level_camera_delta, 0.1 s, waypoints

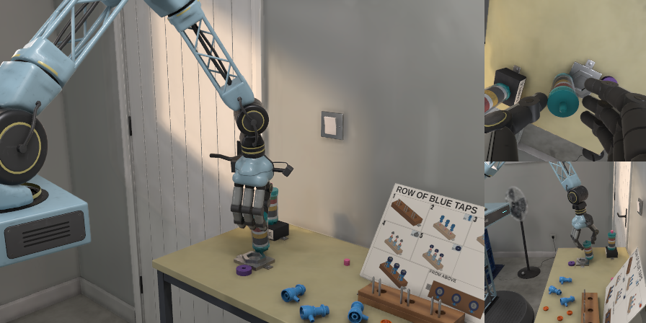R 31 529 1468, 5 99 14, -41 15 -90, 54, tips 0 -40 176, 30 38 178, 0 38 178, -30 38 179. Camera 1387, -1 25 97, 100 2 0

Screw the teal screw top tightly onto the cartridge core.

R500500499500500500501t500501500i500499500m500499500r500499500
